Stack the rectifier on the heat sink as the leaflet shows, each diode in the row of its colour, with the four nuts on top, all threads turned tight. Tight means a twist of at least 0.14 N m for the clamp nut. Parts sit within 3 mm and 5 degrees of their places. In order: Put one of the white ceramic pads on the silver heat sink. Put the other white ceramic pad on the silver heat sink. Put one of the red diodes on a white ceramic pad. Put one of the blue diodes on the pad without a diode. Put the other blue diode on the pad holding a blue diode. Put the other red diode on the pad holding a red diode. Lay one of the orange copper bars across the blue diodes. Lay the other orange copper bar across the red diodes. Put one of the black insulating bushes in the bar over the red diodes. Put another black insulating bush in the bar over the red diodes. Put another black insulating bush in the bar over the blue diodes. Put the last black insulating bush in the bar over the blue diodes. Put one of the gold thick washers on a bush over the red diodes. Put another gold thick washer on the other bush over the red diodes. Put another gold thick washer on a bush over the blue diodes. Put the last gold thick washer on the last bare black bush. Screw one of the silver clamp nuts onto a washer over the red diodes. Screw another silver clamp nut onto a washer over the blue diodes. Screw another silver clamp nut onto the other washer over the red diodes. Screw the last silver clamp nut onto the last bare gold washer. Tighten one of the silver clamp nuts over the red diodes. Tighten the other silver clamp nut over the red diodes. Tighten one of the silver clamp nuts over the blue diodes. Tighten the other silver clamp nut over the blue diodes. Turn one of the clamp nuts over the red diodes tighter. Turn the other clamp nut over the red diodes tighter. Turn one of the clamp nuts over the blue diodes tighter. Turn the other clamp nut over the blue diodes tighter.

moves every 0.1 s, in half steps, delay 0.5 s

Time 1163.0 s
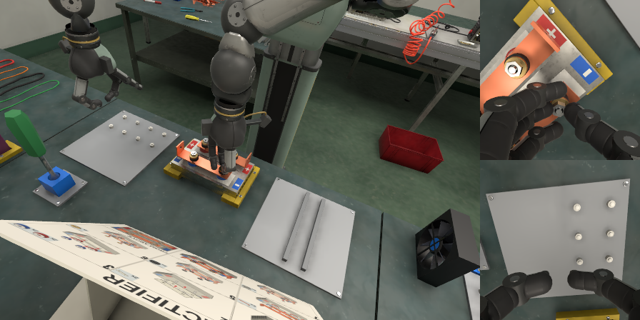C546 R428598380499600499545501589013t500484629i523602629m500514630r477601630e419500450 L507608346501600499517498402009t500513644i523497645m500486647r477498645e570494356

L504500505500616500500e496500502
L505500502500612500500t500491497r500501500e498498501
L506500499498610501500t500490496i500501500m500506498e497496503
L506500499498606501500e498502501
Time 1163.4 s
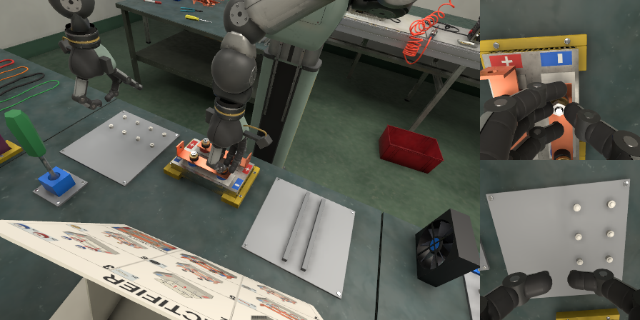C546 R428598380499600499545501589013t500484629i523602629m500514630r477601630e419500450 L507608347500600498436499423009t500513644i523497645m500486647r477498645e570492357

L504500500500608500500m500507498e497504499
L504500498500610500500e497504499
L504500498500612500500t500495498m500504499e498508496
L503502497498608501500t500501500m500501500
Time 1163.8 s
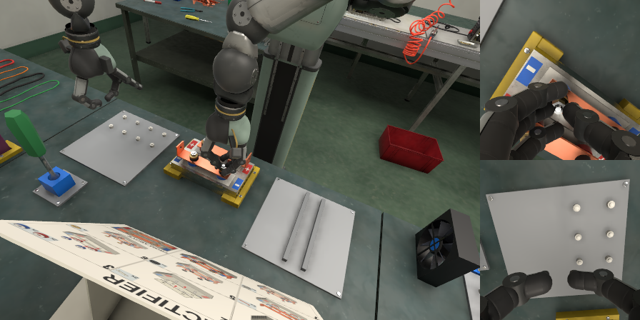C546 R428598380499600499545501589013t500484629i523602629m500514630r477601630e419500450 L507608347499600499400499500007t500512644i523498645m500487647r477499645e569490358

L503502497498592501500i500499500m500500499r500499500
L502500499500550500500t500501500m500500499
L503500501500514500500i500498500m500500499r500498500
Lt500501500i500498500m500499500r500498500
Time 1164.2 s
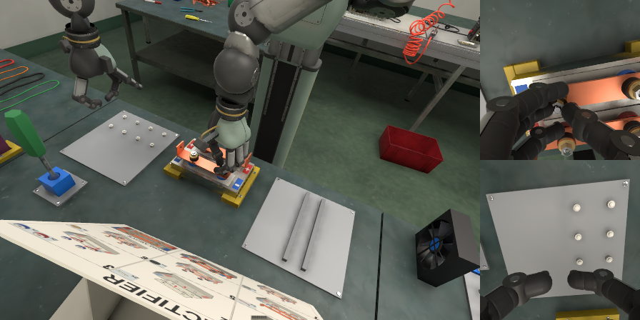C546 R428598380499600499545501589013t500484629i523602629m500514630r477601630e420500450 L507608347498600500432499573007t500510644i523499645m500486647r477499645e569489358

Lt500504499i500495500m500496500r500495500
L504500500500500500500
Lt500503499m500498500
L501494502t500501500m500501500e502508495
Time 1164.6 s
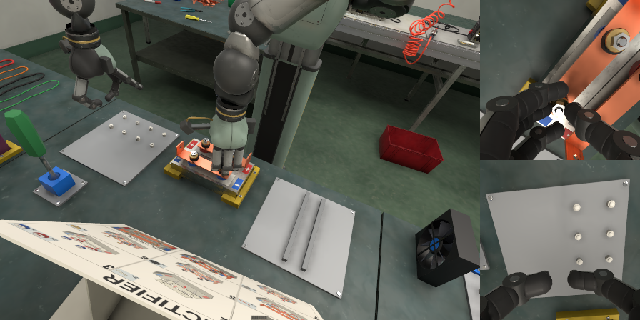C546 R428598380499600499545501589013t500484629i523602629m500514630r477601630e420500450 L507608347499600501485499599011t500513645i523498645m500485647r477499645e568488360

L501488502i500495501m500502500r500496501e508508492
L503478501t500499501i500493502m500503500r500493502e512504493
L503466501m500503500r500493502e512496497
L515458496500494500500i500496501e522482499
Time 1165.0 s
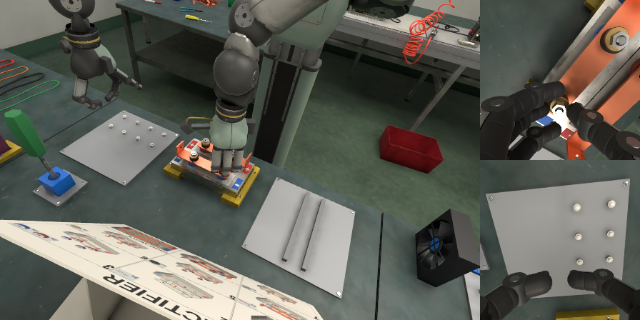C546 R428598380499600499545501589013t500484629i523602629m500514630r477601630e420500450 L507608347499600501488499599017t500516644i523494644m500482647r477495644e568488360

L538454488500482500500r500497500
R509498501500496500500 L560464478500468500500i500498500r500498500e565490483
R521500498500490500500 L581480470500458500500e584514468
R543502493500478500500 L593492464500454500500e595530464
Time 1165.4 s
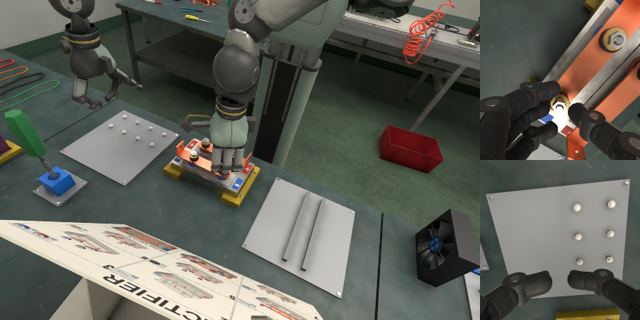C546 R428598380499600499545501589013t500484629i523602629m500514630r477601630e420500450 L507606347499600501488499599017t500517644i523491645m500482647r477492645e570488359

R565504490500462500500 L593498464502452499500e592530471
R581506487500450500500 L593498464502452499500e590534477
R592508487500444500500 L592496465500452500500e588528486
R600510485500440500500 L593496464500452500500
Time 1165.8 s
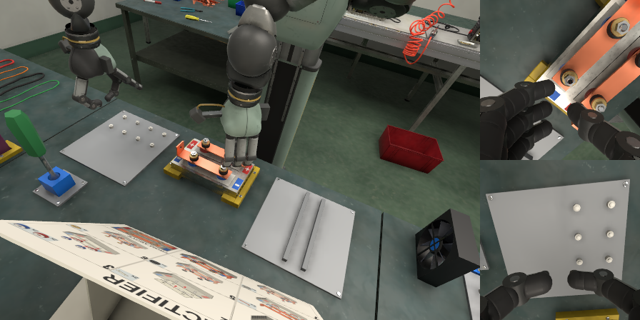C546 R429598380500600499544501590013t500484629i523602629m500514630r477601630e420500450 L514597344499600501475499597014t500516645i523486646m500485647r477486646e580484357

R600510485500440500500 L593496464499452498500
R600508483499440498500 L586496467499454498500
R598508484499440498500 L577496471500458500500
R598510486500440500500e551492441 L560496478500468500500
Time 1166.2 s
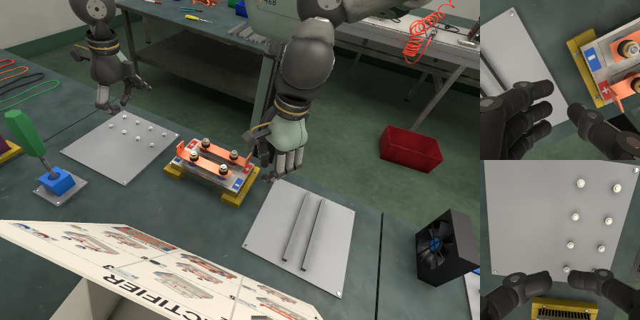C546 R439599378500600499524501597013t500484629i523602629m500514630r477601630e422499444 L531596337498600501446498584014t500516645i523485646m500485647r477485646e601490351

R600510485500440500500e559490440 L542498486500480500500
R594510486499442498500 L521498493499490498500
R584510488499444498500 L506498499499496498500
R561512491499458498500
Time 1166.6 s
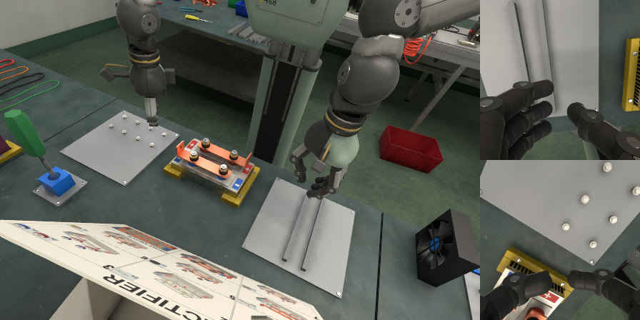C546 R463601374500600499473501596013t500484629i523602629m500514630r477601630e430497433 L554595328498600500416499555014t500516645i523485646m500485647r477485646e620493351

R532516497
R509514501 L499498503500500500500
R501508502498500501500
hold
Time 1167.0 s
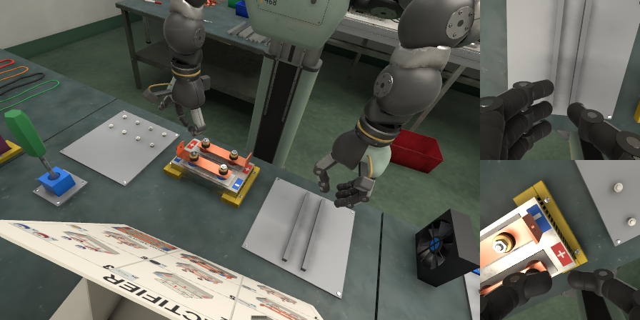C546 R485604370500600500433501574013t500484629i523602629m500514630r477601630e442496420 L564595324498600500408498540014t500516645i523485646m500485647r477485646e628495353

hold
hold
hold
L497498503
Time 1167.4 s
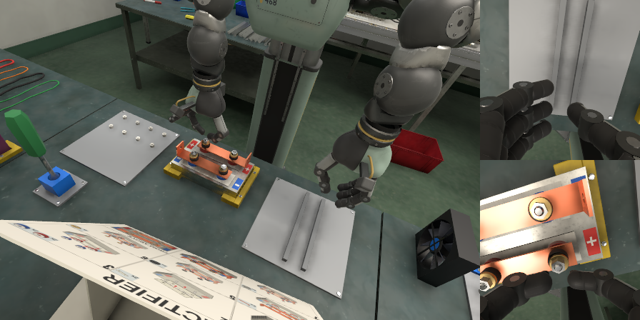C546 R494607368501600500420501561013t500484629i523602629m500514630r477601630e448498415 L564595323498600500408499539014t500516645i523485646m500485647r477485646e628495353

R495498504 L495496504
hold
L497498503
hold
hold
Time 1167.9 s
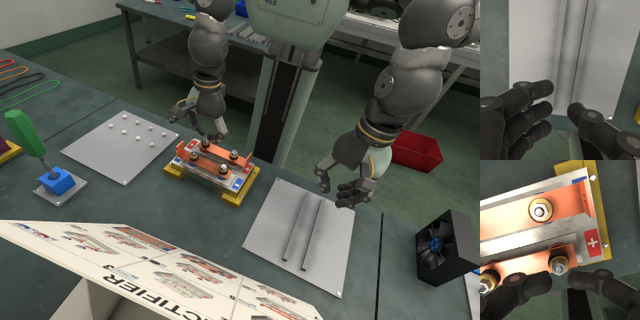C546 R494608368500600499420501560013t500484629i523602629m500514630r477601630e448498415 L564595323498600500408499539014t500516645i523485646m500485647r477485646e628495353

R503506501
R504514500
R503516501
R499512503
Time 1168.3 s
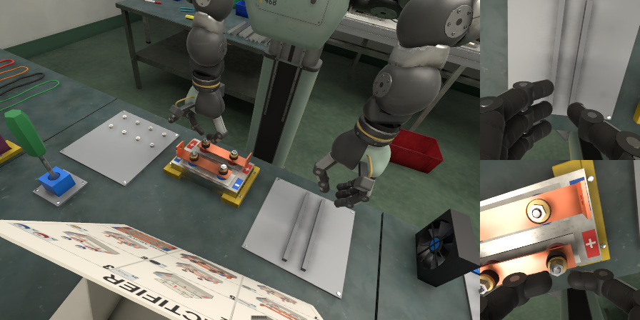C546 R493608368500600499420501560013t500484629i523602629m500514630r477601630e448498415 L563595324498600500408499539014t500516645i523485646m500485647r477485646e628495353

R499508503
hold
R499498503
Rt500501500m500499500
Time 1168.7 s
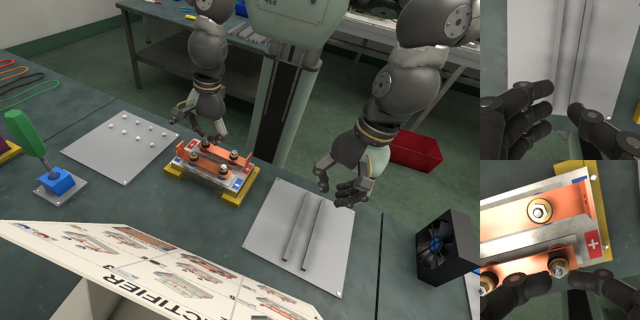C546 R494609368500600499420501560013t500484629i523602629m500514630r477601630e448499414 L563595324498600500408499539014t500516645i523485646m500485647r477485646e628495353

Rt500505500m500495500
hold
Rt500499500m500498500
Rt500504497i500499501m500492495r500499500
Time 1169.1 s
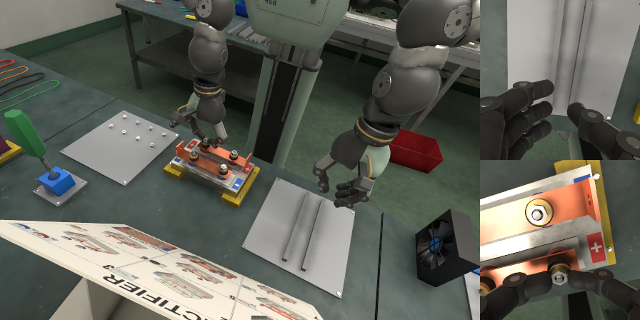C546 R494611368500600499420501560013t500484629i523602629m500514630r477601630e448500413 L563595324498600500408499539014t500516645i523485646m500485647r477485646e628495353

Rt500510492i500496503m500483488r500497502
Rt500516489i500493506m500477483r500494505
Rt500515490i500494505m500478484r500495504
Ri500494505m500477484r500496503
Rt500515490i500494505r500496502
Ri500494504r500497502
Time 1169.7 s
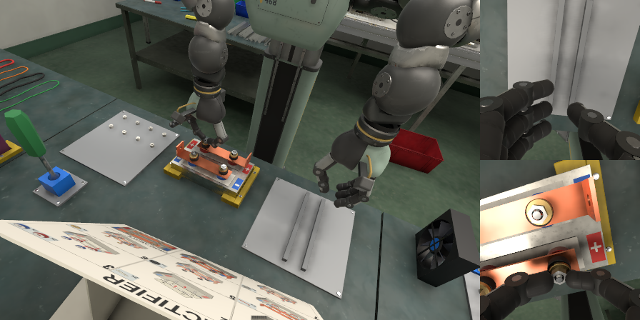C546 R494611368500600499420501560009t500485629i523602630m500512631r477601631e448500414 L563595324498600500408499539014t500516645i523485646m500485647r477485646e628495353

R499500503500506500500
R499500503500534500500i500496502
R502500504500566500500i500495503
R502500504499580498500i500494503
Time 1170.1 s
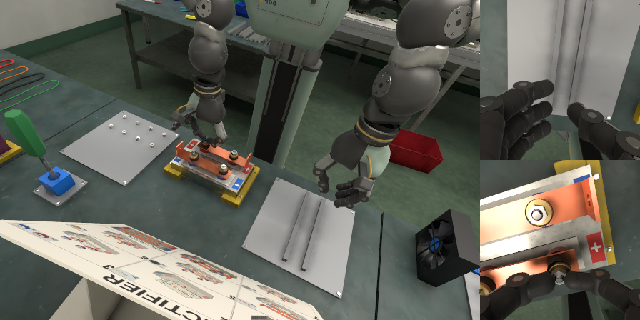C546 R494611368500600499420501560007t500487628i523595635m500511630r477592638e448500414 L563595324498600500408499539014t500516645i523485646m500485647r477485646e628495353

R502500504499578498500e495518498
R500500504500568500500i500496502r500502499
R500500504500552500500i500496502
R500500504500548500500
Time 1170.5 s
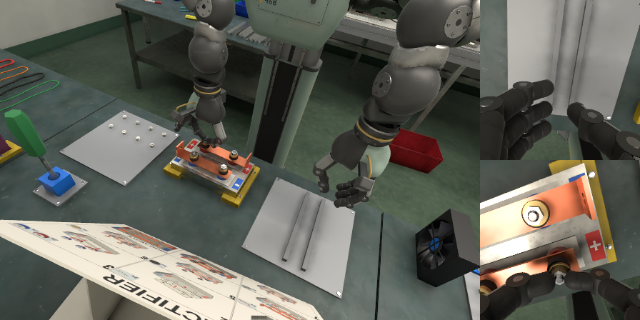C546 R494611368500600499427501569007t500487628i523589640m500511630r477587641e448501413 L563595324498600500408499539014t500516645i523485646m500485647r477485646e628495353

R500500504500546500500
R500500504500546500500i500497501
R500500504500544500500
R500500504500544500500
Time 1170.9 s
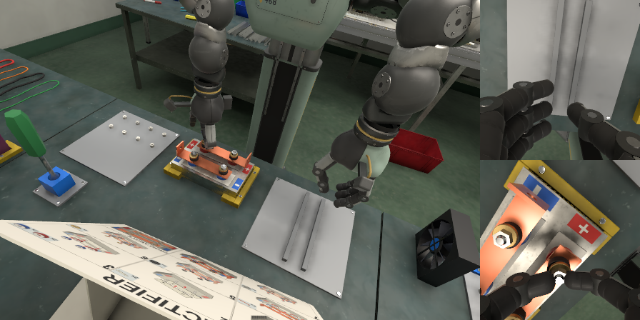C546 R494611368500600499476501597007t500487629i523583643m500511630r477587641e446504414 L563595324498600500408499539014t500516645i523485646m500485647r477485646e628495353

R500498504500546500500
R500498504500546500500
R500500504500546500500e503508497
R500500504500546500500
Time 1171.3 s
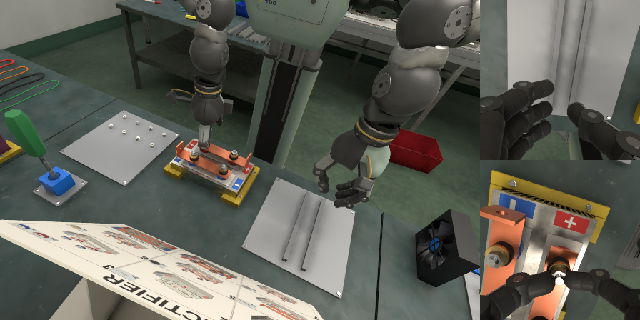C546 R494611368500600499512501599007t500487629i523579645m500511630r477589640e445507414 L563595324498600500408499539014t500516645i523485646m500485647r477485646e628495353

R502500504500546500500
R502500504500546500500e506490498
R501500506500546500500
R502500506500546500500
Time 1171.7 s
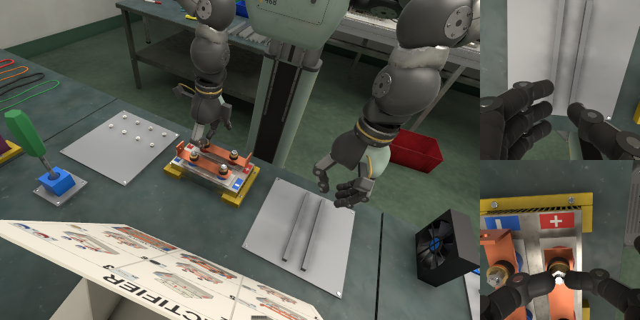C546 R494611368499600499541501591007t500487629i523577645m500511630r477589640e444510413 L563595323498600500408499539014t500516645i523485646m500485647r477485646e628495353

R501500506500544500500e501508497
R501500506500534500500
R502500506500522500500
R502500506499516498500
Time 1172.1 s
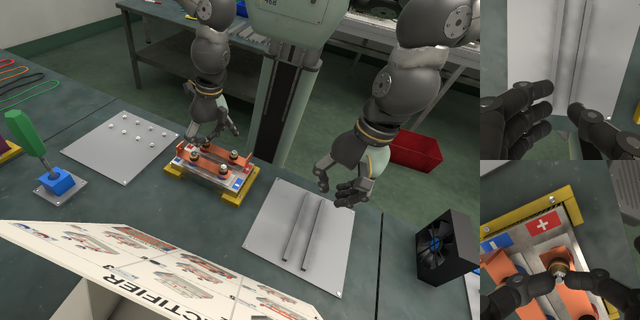C546 R494611368499600499573501568007t500487629i523577645m500511630r477589640e445510413 L563595324498600500408499539014t500516645i523485646m500485647r477485646e628495353

R499498503500494500500
hold
hold
hold
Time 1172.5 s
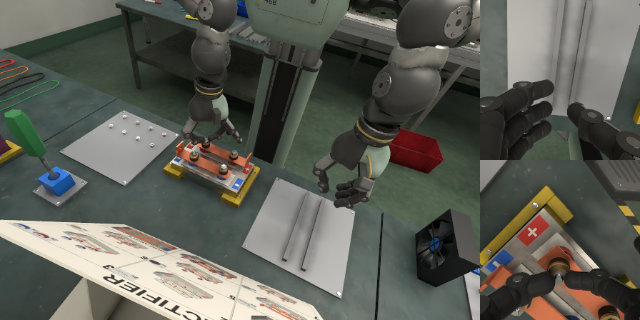C546 R494611368498600499589502545007t500486629i523577645m500511630r477589640e445510413 L563595323498600500408499539014t500516645i523485646m500485647r477485646e628495353

hold
Rt500509495m500486492
Rt500501500m500498500
Rt500499500m500501500
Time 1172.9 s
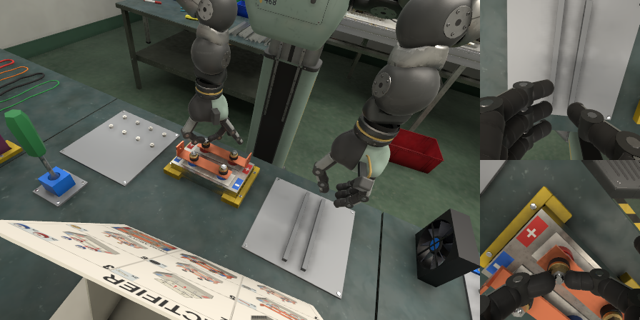C546 R494611368498600500591502542007t500487629i523577645m500511630r477589640e445510413 L563595324498600500408499539014t500516645i523485646m500485647r477485646e628495353

R500498504
Rt500499500
R499496503t500498500m500501500
R499486503m500502500e503488501
R503476501500496500500m500501500e507472501
R512472497500480500500i500511494m500501500r500506495e518462497
R523474492500462500500i500514492r500510492e527466491
R535484485499438498500t500501500i500514492r500511492e538478482
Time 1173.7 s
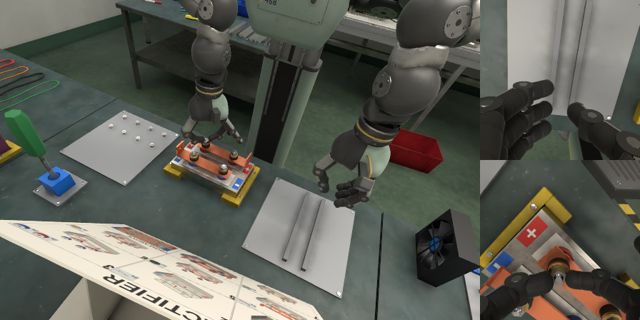C546 R494611368498600500591502542010t500485629i523577645m500512631r477589640e445510413 L563595324498600500408499539014t500516645i523485646m500485647r477485646e628495353

R546494480501420497500i500512492r500509493e542490476
R550498479501412497500i500510493e545496474
R550500481499412498500i500508494r500503497e548496475
R541500485500420500500i500506495
